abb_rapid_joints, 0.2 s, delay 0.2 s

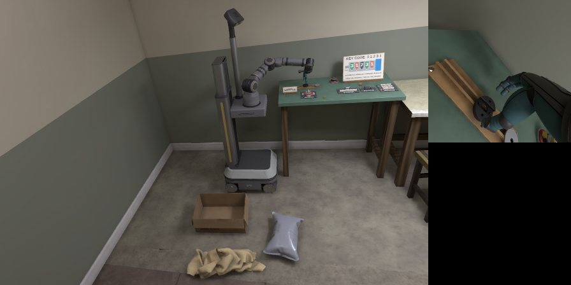R joints 122 -65 109 70 96 90 -102, 503 296 58, 0 0 -100, -8 100 0, 57, tips 12 5 104, 20 74 105, 5 74 105. Torso joints 447. Base. Camera 341 -2062 948, -26 81 -52, 96 21 -16
MoveAbsJ [121.5,-64.7,109.3,69.8,95.9,89.6,-102.2], vmax, fine, tool0;
g_MoveTo 56.7;
Set_thumb [12.4,4.8,104.3];
Set_index [19.9,74.2,105.2];
Set_middle [5.1,74.1,105.1];
Set_torso [447.0];
Set_base [0.0,0.0,0.0];

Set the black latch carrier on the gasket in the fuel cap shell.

MoveAbsJ [121.7,-67.0,111.1,71.1,97.3,87.6,-104.7], vmax, fine, tool0;
g_MoveTo 57.2;
Set_thumb [12.4,4.5,104.3];
Set_index [20.0,73.4,105.3];
Set_middle [5.1,74.3,105.1];
Set_base [-0.1,0.1,0.0];
